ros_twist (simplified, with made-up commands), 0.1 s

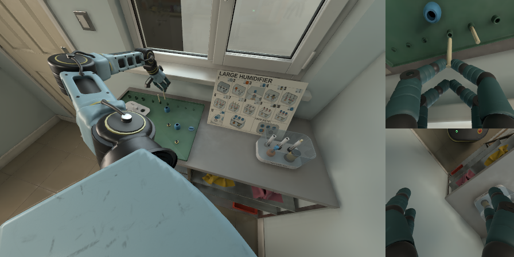R 432 -197 335, 0 0 -100, 0 100 0, 112, tips 19 -66 131, 19 66 131, -19 66 131, -19 -66 131. L 358 710 141, 35 13 -93, -35 94 0, 3, tips 19 8 131, 19 -11 132, -19 -6 130, -19 6 130. Base. Head 54 52. Camera 97 63 604, 36 50 -79, 81 -59 0

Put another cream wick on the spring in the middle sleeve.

right_twist: {linear: {x: 0.000, y: 0.000, z: 0.000}, angular: {x: 0.00, y: 0.00, z: 0.00}}
right_gripper: {position: 0.112}
right_thumb: {thumb_x: 0.000, thumb_y: 0.000, thumb_z: 0.000}
right_index: {index_x: 0.000, index_y: 0.000, index_z: 0.000}
right_middle: {middle_x: 0.000, middle_y: 0.000, middle_z: 0.000}
right_ring: {ring_x: 0.000, ring_y: 0.000, ring_z: 0.000}
left_twist: {linear: {x: -0.019, y: -0.124, z: 0.183}, angular: {x: 0.00, y: 0.00, z: 0.00}}
left_gripper: {position: 0.000}
left_thumb: {thumb_x: 0.000, thumb_y: 0.000, thumb_z: 0.000}
left_index: {index_x: 0.000, index_y: 0.000, index_z: 0.000}
left_middle: {middle_x: 0.000, middle_y: 0.000, middle_z: 0.000}
left_ring: {ring_x: 0.000, ring_y: 0.000, ring_z: 0.000}
cmd_vel: {linear: {x: 0.000, y: 0.000}, angular: {z: 0.00}}
head: {pan: 0.00, tilt: 0.00}
